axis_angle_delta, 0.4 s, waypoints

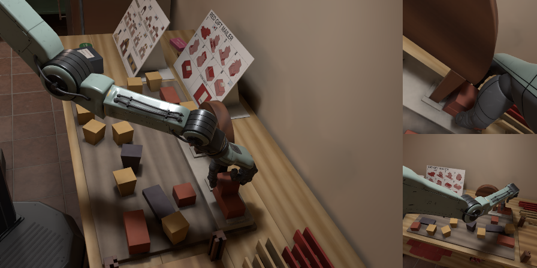R 775 192 114, 0 -1 -100, 71 70 -1, 69, tips 19 12 149, 31 100 150, 8 100 150, -13 50 73. Base. Camera 941 -586 926, -25 73 -64, 90 41 12

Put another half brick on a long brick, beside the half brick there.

position: 0.6 -0.7 1.7; gripper: 7.1; thumb: 0.0 -0.1 0.0; index: 0.0 0.1 0.0; middle: 0.0 0.1 0.0; ring: 0.0 -0.2 0.7
base: 0.0 0.0 0.0
